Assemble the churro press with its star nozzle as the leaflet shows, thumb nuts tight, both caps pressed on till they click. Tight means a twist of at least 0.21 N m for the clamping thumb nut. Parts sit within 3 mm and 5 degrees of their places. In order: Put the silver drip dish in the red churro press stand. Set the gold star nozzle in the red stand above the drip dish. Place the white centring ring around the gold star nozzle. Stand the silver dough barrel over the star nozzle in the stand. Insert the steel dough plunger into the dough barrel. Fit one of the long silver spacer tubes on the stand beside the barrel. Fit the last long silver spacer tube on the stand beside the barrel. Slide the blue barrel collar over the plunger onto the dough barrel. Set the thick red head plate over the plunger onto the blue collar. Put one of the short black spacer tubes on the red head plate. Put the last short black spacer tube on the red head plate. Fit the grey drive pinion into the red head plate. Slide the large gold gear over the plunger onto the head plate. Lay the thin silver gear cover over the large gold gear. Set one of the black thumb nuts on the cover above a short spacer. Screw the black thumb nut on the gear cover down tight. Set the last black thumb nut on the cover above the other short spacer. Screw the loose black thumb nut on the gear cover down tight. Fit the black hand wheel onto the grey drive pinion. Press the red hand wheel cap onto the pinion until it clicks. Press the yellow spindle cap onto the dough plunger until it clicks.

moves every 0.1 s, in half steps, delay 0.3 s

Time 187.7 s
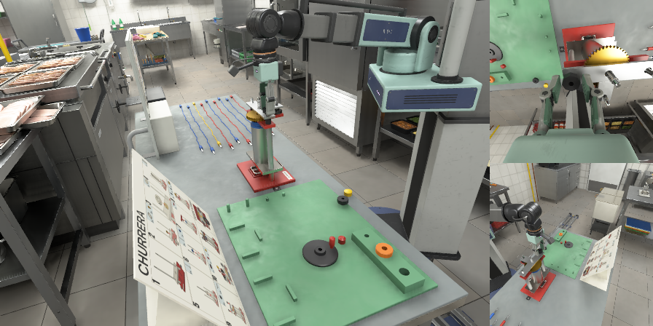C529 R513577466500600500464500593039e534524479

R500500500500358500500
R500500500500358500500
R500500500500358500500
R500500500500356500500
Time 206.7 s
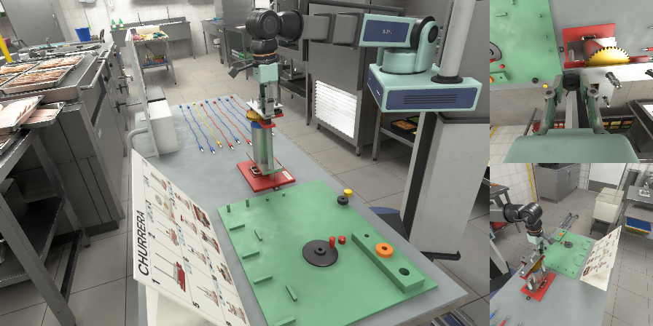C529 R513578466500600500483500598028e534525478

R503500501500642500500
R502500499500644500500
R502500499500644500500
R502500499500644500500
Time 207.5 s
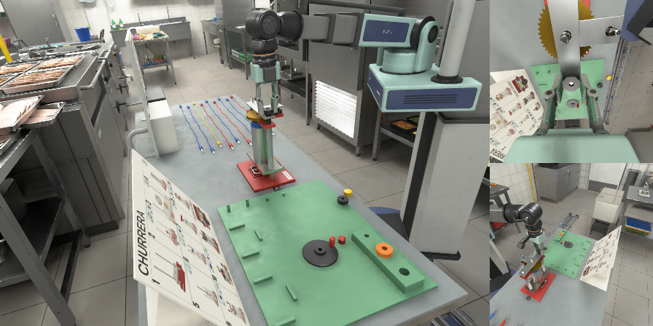C529 R513578466500600500598500517028e534525478

R500500500500600500500
R500500500500558500500
hold
hold
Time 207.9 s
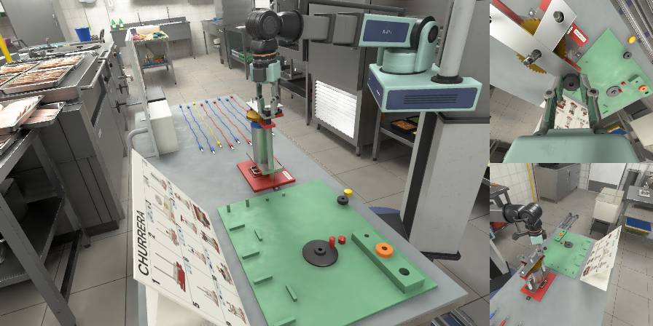C529 R513578466500600500583500445028e534525479

hold
hold
R500500500500500500510
hold
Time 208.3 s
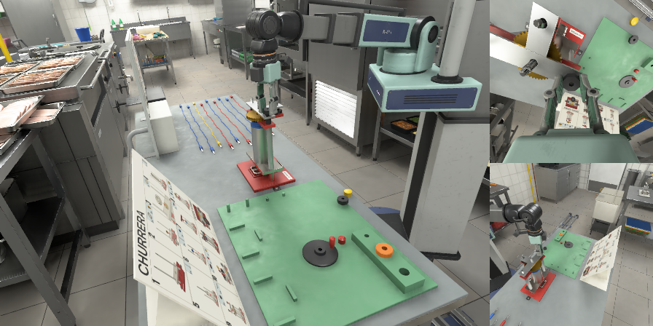C529 R513578466500600500573500431028e534525479

hold
hold
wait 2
R500500500500476500500
R500500500500434500500
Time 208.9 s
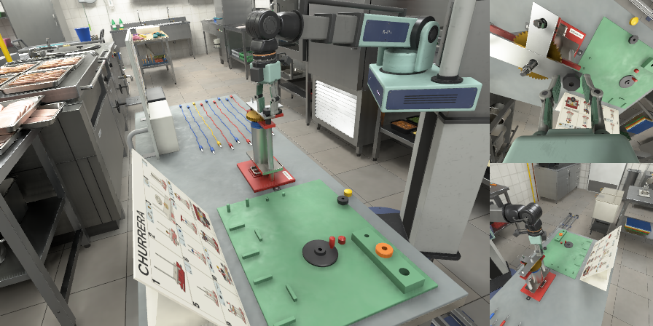C529 R513578466500600500573500431039e534525479

R500500500500394500500
R500500500500370500500
R500500500500362500500
R500500500500358500500
R500500500500358500500
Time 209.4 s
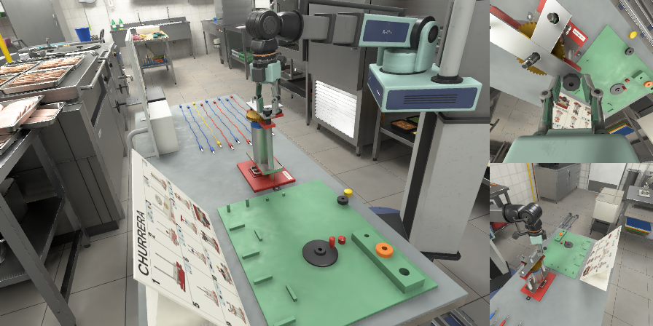C529 R513578466500600500588500453039e534525479

R500500500500358500500
R500500500500358500500
R500500500500356500500
R500500500500356500500
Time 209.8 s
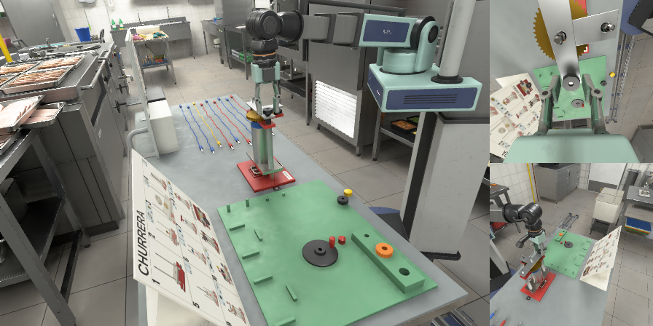C529 R513578466500600500596500527039e534525479

R500500500500356500500
R500500500500358500500
R500500500500358500500
R500500500500358500500
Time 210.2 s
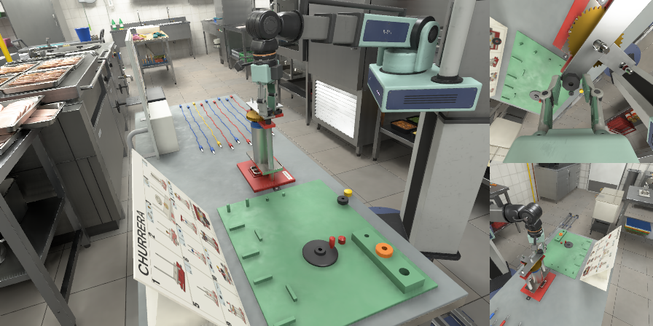C529 R513578466500600500549500587039e534525479

R500500500500356500500
R500500500500356500500
R500500500500356500500
R500500500500358500500
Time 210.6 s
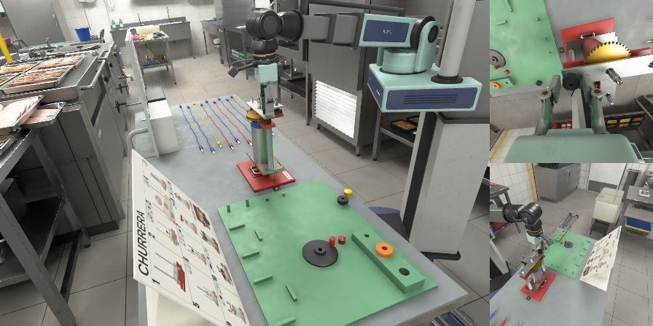C529 R513578466500600500473500596039e534525479

R500500500502358499500
R500500500500358500500
R500500500500356500500
R500500500500356500500
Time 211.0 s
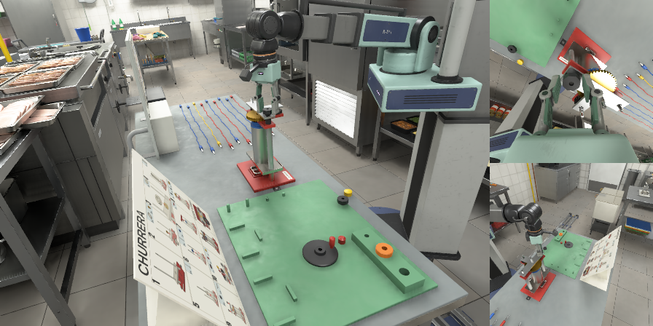C529 R513578466500600500413500549039e534525479

R500500500500356500500
R500500500500358500500
R500500500500358500500
R500500500500358500500
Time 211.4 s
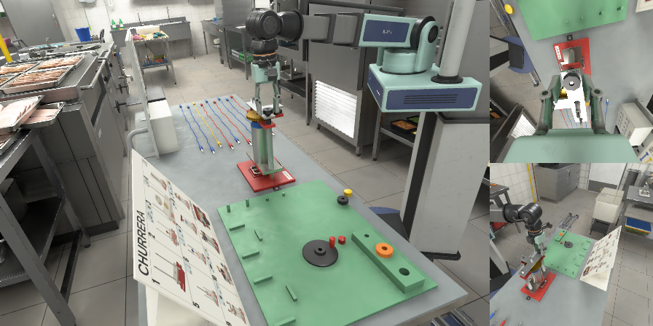C529 R513578466500600500404500472039e534525479

R500500500500358500500
R500500500500380500500
R500500500500422500500
hold
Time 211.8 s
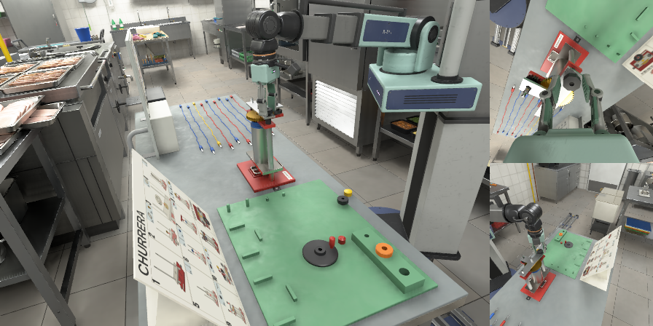C529 R513578466500600500451500413039e534525479

hold
R500500500498496501461
hold
R500500500500500500500
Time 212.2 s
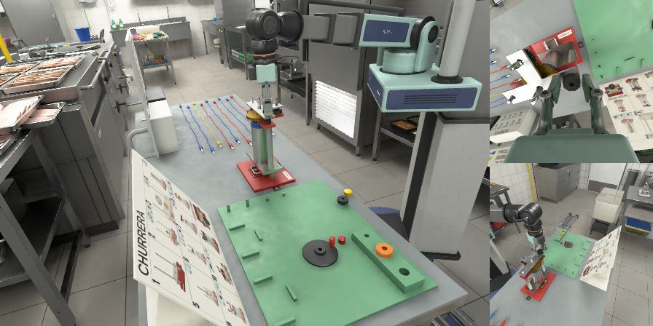C529 R513578466500600500502500400039e534525478

hold
hold
hold
R500500500500524500500
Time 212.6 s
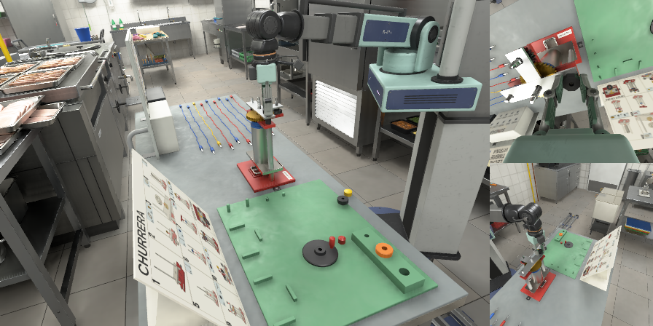C529 R513578466500600499503499400029e534525479

R500500500500566500500
R500500500500606500500
R500500500500630500500
R500500500500638500500
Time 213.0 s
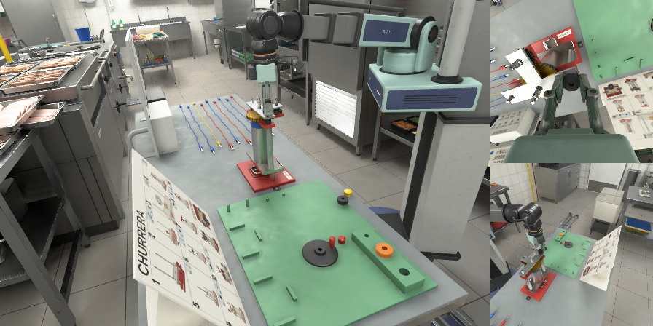C529 R513578466500600500498500400028e534525479

R500500500500642500500
R501500502500642500500
R501500502500644500500
R501500502500644500500
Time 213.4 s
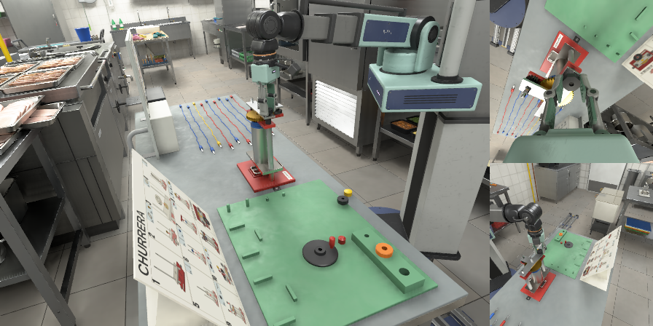C529 R513578466500600500435500424028e534525479

R501500502500644500500
R501500502500644500500
R501500502500642500500
R501500502500642500500
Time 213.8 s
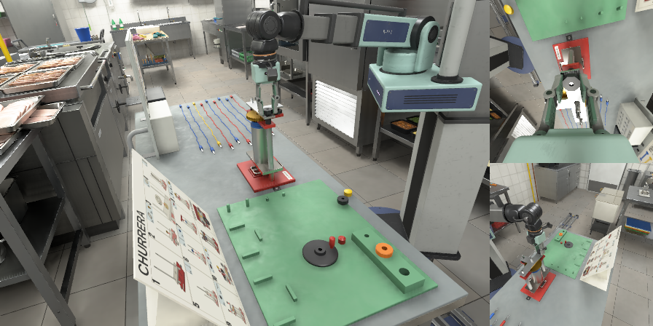C529 R513578466500600500400500492028e534525478

R501500502500642500500
R501500502500644500500
R501500502500644500500
R501500502500644500500
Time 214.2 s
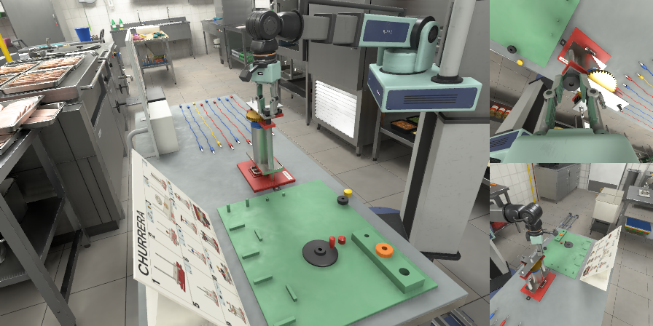C529 R513578466500600500424500565028e534525478

R503500501500644500500
R503500501500644500500
R503500501500644500500
R503500501500642500500
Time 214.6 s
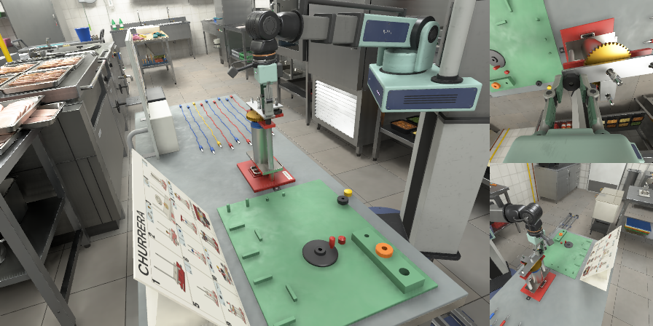C529 R513578466500600500492500600028e534525478

R503500501500642500500
R502500499500642500500
R502502499500644500500
R502502499500644500500
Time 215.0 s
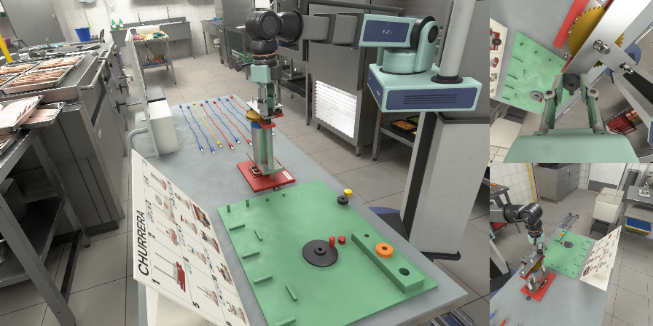C529 R513578466500600500565500576028e534525478

R502502499500644500500
R500502500500644500500
R500502500500642500500
R500502500500620500500
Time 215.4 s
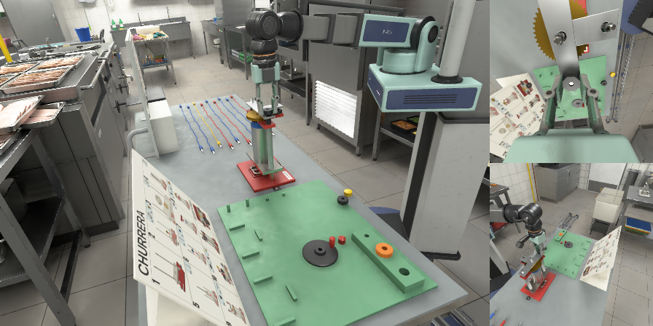C529 R513578466500600500600500508028e534525479

R500502500500578500500
hold
hold
hold
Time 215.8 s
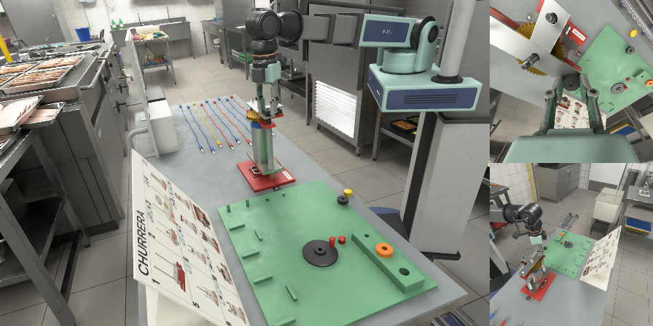C529 R513578466500600500579500439028e534525479

hold
R500500500500500500510
hold
hold
hold
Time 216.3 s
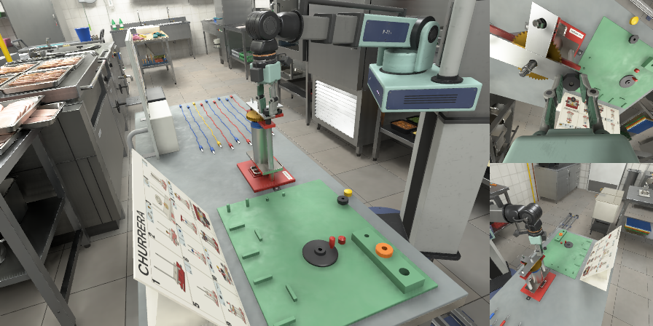C529 R513578466500600500572500431028e534525479

R500500500500492500500
R500500500500456500500
R500500500500414500500
R500500500500380500500
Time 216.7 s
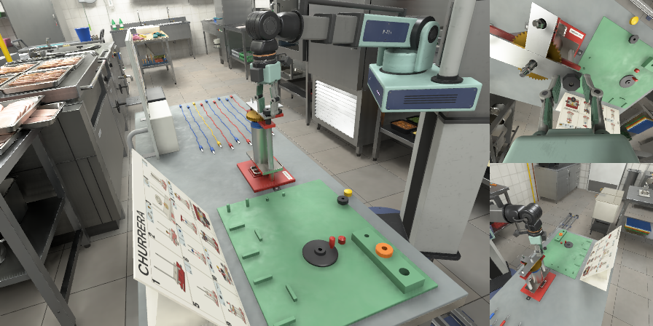C529 R513578466500600500572500431039e534525479

R500500500500364500500
R500500500500358500500
R500500500500356500500
R500500500500356500500
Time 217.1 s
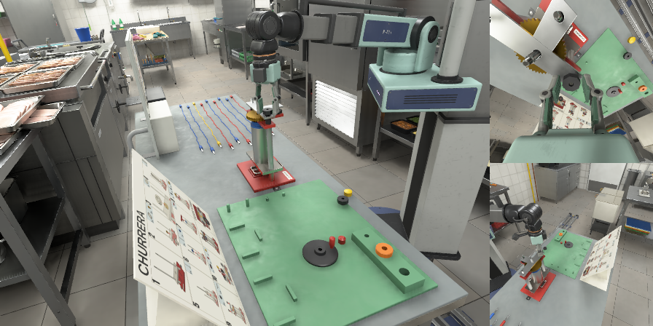C529 R513578466500600500592500460039e534525479

R500500500500358500500
R500500500500358500500
R500500500500358500500
R500500500500356500500
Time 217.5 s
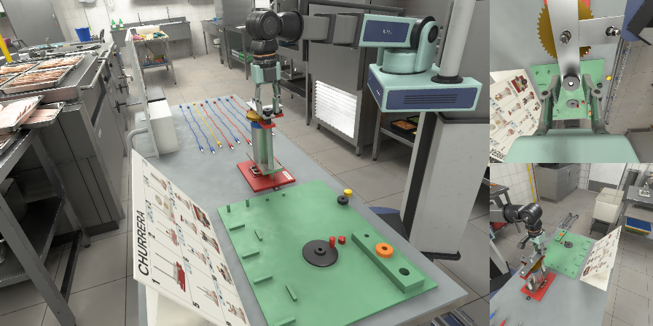C529 R513578466500600500593500537039e534525479

R500500500500356500500
R500500500500356500500
R500500500500358500500
R500500500500358500500
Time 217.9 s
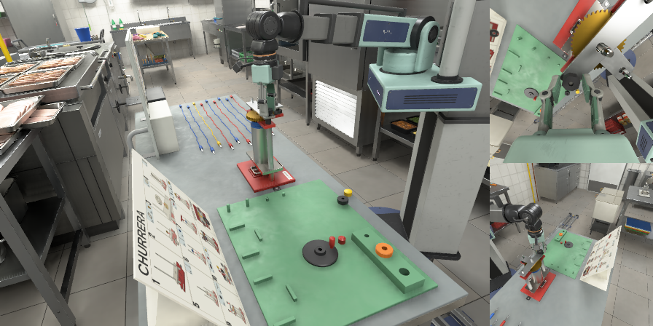C529 R513578466500600500540500592039e534525479

R500500500500358500500
R500500500500356500500
R500500500500356500500
R500500500500356500500
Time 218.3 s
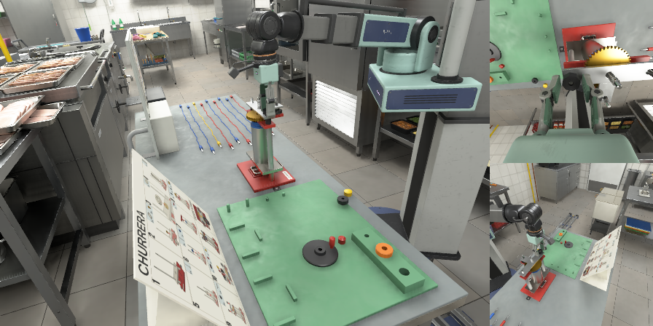C529 R513578466500600500464500593039e534525479

R500500500500358500500
R500500500500358500500
R500500500500358500500
R500500500500358500500
